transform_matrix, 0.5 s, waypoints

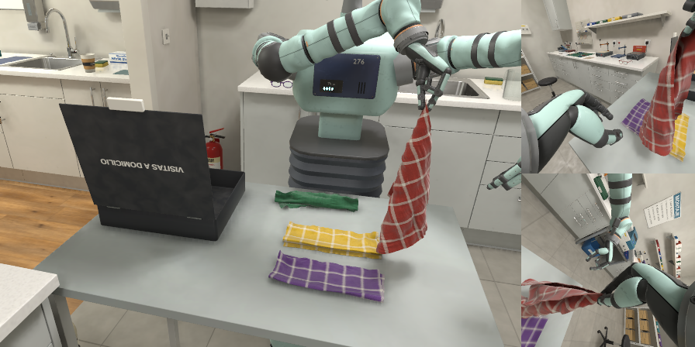R 495 157 389, 33 -13 -94, 42 91 2, 0, tips 12 35 105, 14 47 106, 6 37 54. L 555 299 262, -33 -57 -75, -85 52 -1, 12, tips 13 -22 104, 13 -56 105, 6 -37 62. Base. Camera 1310 -8 598, -89 -18 -43, -20 98 1
right matrix: -0.846 0.419 0.328 0.495 0.400 0.908 -0.128 0.157 -0.352 0.023 -0.936 0.389; gripper: 0.000; thumb: 0.012 0.035 0.105; index: 0.014 0.047 0.106; middle: 0.006 0.037 0.054
left matrix: -0.402 -0.852 -0.335 0.555 -0.637 0.523 -0.566 0.299 0.658 -0.014 -0.753 0.262; gripper: 0.012; thumb: 0.013 -0.022 0.104; index: 0.013 -0.056 0.105; middle: 0.006 -0.037 0.062
base: 0.000 0.000 0.000

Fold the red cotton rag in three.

right matrix: -0.801 0.583 0.133 0.495 0.579 0.812 -0.076 0.152 -0.153 0.017 -0.988 0.414; thumb: 0.013 0.045 0.102; index: 0.015 0.035 0.102
left matrix: -0.214 -0.939 -0.268 0.546 -0.559 0.343 -0.755 0.302 0.801 -0.011 -0.598 0.227
